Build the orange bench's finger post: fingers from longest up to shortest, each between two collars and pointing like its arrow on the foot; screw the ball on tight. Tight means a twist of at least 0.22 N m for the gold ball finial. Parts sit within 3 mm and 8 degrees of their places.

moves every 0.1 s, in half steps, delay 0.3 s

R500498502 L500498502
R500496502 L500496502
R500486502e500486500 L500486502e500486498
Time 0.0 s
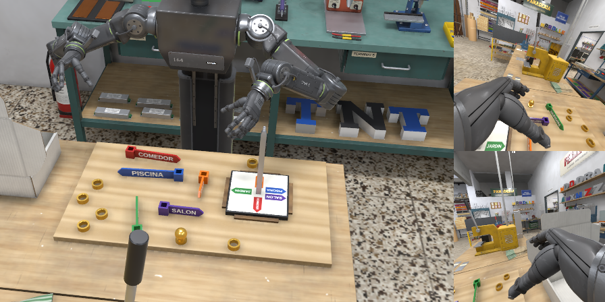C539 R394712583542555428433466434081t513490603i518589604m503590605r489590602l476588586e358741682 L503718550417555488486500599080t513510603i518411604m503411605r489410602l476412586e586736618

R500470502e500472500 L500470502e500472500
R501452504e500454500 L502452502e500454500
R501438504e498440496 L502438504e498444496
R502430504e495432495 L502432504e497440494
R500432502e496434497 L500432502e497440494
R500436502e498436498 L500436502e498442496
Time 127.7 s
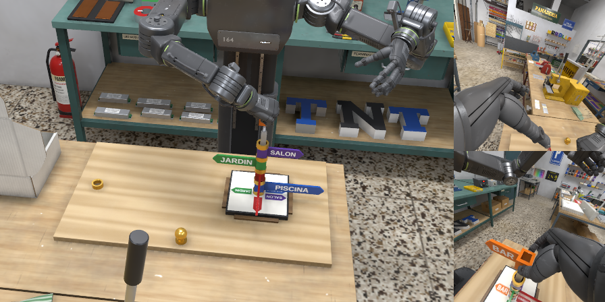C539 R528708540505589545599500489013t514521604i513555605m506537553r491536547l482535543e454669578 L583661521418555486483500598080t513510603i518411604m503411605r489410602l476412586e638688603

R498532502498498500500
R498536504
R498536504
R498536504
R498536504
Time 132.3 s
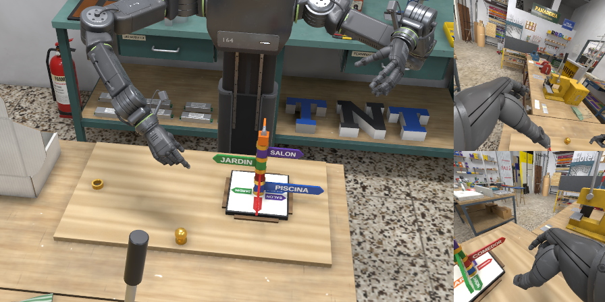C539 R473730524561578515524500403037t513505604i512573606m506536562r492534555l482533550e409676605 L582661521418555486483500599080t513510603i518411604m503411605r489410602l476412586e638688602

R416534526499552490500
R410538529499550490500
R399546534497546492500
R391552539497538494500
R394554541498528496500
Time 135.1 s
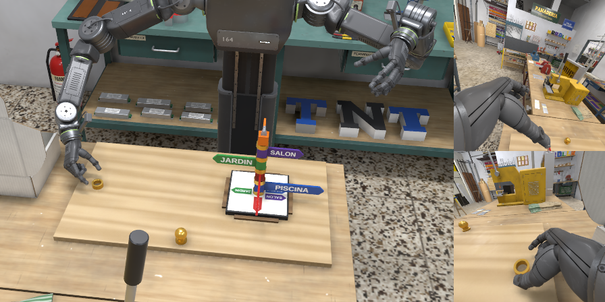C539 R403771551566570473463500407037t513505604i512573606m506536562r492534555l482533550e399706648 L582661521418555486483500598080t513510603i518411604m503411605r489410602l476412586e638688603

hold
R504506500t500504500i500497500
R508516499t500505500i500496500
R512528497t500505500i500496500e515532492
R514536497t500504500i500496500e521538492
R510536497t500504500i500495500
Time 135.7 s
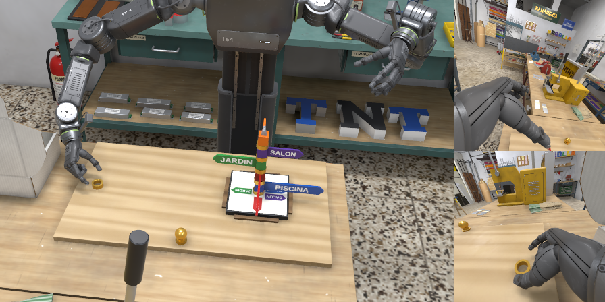C539 R404771551566570473463500407034t513507604i513571606m506536562r492534555l482533550e399706648 L582661521418555486483500598080t513510603i518411604m503411605r489410602l476412586e638688603

R508528499t500504500i500495500
Rt500504500i500495500
Rt500504500i500494500
Rt500504500i500494500
Rt500504500i500494500
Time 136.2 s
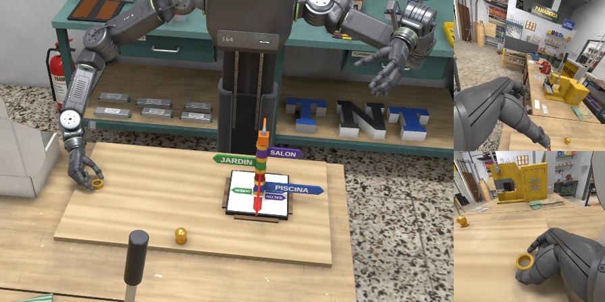C539 R406777550566570473463500407024t513513604i513564606m506536562r492534555l482533550e402712646 L582661521418555486483500598080t513510603i518411604m503411605r489410602l476412586e638688603

Rt500501500i500499500
R502498502t500506499i501492498
R504488502t501513497i502486496m500500498r500500498l500500498
R510474501500498500500t501518495i503481494m500500497l501500498
R524450500500492500500t501518496i502483495r500500497
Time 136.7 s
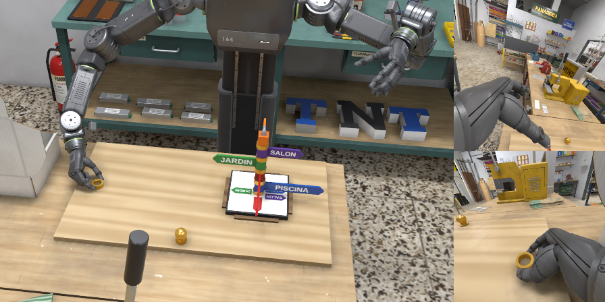C539 R406778550566570473463500407019t513516605i512560606m506536562r492534555l482533550e402713646 L582661521418555486483500598080t513510603i518411604m503411605r489410602l476412586e638688603

R540426498500488500500t501518496i502482495m500500497l501501498
R562404496500480500500m500500497r500500498
R578390494500476500500r500500498l500500498
R594384493500472500500m500500497r500500498l500500498
R602382494500470500500
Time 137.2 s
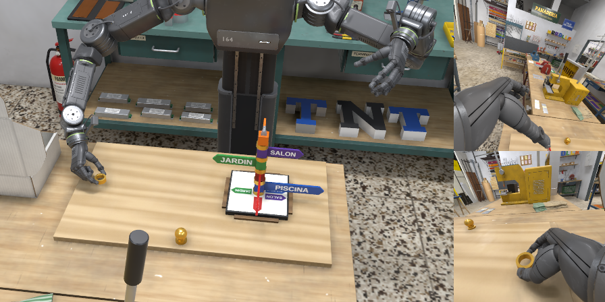C539 R410771549567570476466500406017t513517604i512558605m506536558r492534552l483534547e400708647 L582661521418555486483500598080t513510603i518411604m503411605r489410602l476412586e638688603

R610384493500468500500m500500498r500500498l500500498
R614388493500468500500
R620394490500468498500m500501498r500501498l500501498
R624398490500468498500
R628404489500468498500e507500451
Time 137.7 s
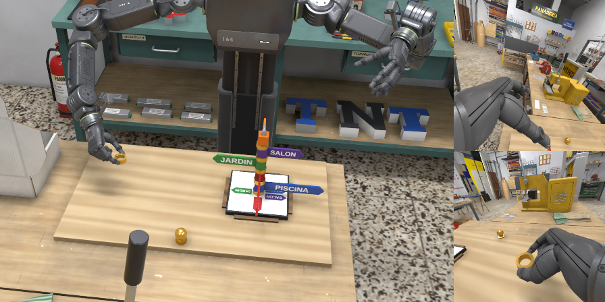C539 R428749548570571489484500401017t513517604i512557605m506536555r492534550l482534544e395696647 L582661521418555486483500598080t513510603i518411604m503411605r489410602l476412586e638688603

R630408489500468500500
R634414489500468500500r500501499
R636418491500470500500
R640424490498470500500
R642428490498470500500
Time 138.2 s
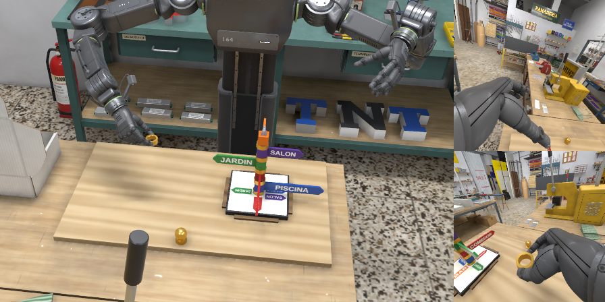C539 R452730546571570504505500400017t513517604i512557605m506537553r492535548l482535543e395694640 L582661521418555486483500598080t513510603i518411604m503411605r489410602l476412586e638688603

R646434490498468500500
R648440489500470498500e560512392
R650450489500470498500
R652456489500470498500
R654466491500468500500
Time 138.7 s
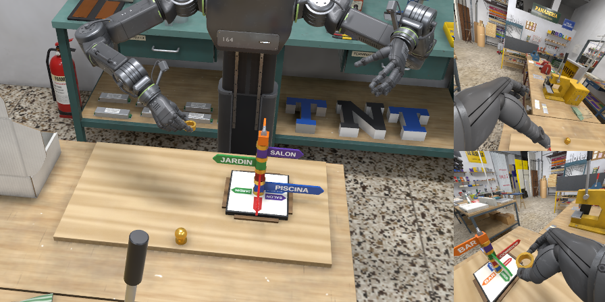C539 R480716544568571518526500403017t513517604i512557605m506537553r492535547l482535543e402697623 L582661521418555486483500598080t513510603i518411604m503411605r489410602l476412586e638688603

R654474491500470500500
R646486492498472500500
R634494491498474500500
R606500493498480500500
R578504496500486498500
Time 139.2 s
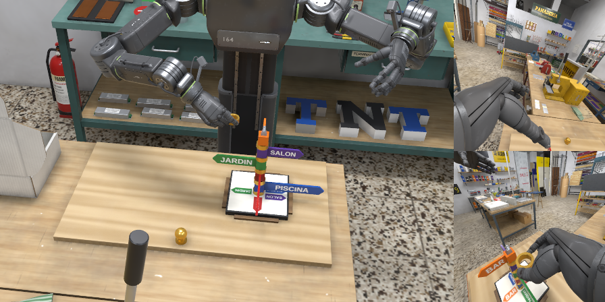C539 R509709542563570532545500411017t513517604i512557605m506537553r492535547l482535543e417699602 L583661521418555486483500598080t513510603i518411604m503411605r489410602l476412586e638688603

R544502500500492498500
R520502502
hold
hold
hold
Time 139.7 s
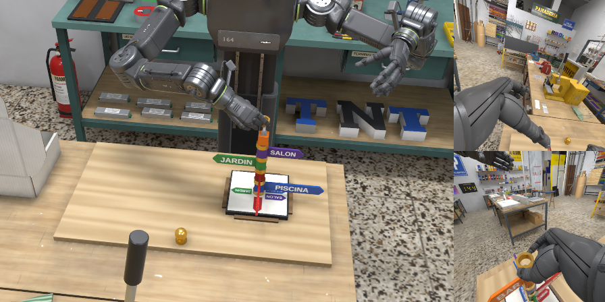C539 R527710540559570540556500417017t513517604i512557605m506537553r492535547l482535543e433700590 L583662521418555486483500598080t513510603i518411604m503411605r489410602l476412586e638688603

R498498502
hold
hold
R496498502
R494498505
Re496492498
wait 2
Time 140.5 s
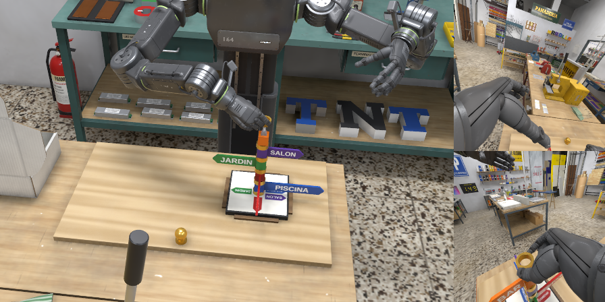C539 R528710540559570540556500417017t513517604i512557605m506537553r492535547l482535543e434700590 L583661521418555486483500598080t513510603i518411604m503411605r489410602l476412586e638688603

hold
hold
R498504502500500496500
R498510502499500494500
R498520500499500490500
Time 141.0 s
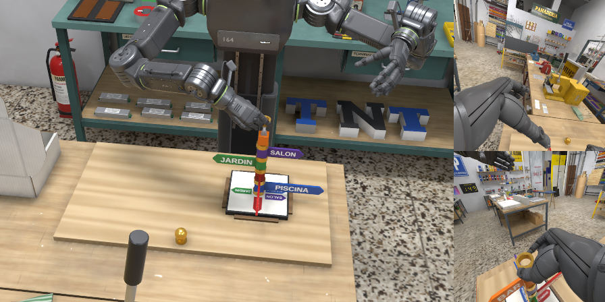C539 R527710540559570540556500417017t513517604i512557605m506537553r492535547l482535543e433699590 L583661521418555486483500598080t513510603i518411604m503411605r489410602l476412586e638688603

R498528500499500490500
R498534502
R498536502499500494500
R498530504
R498524504
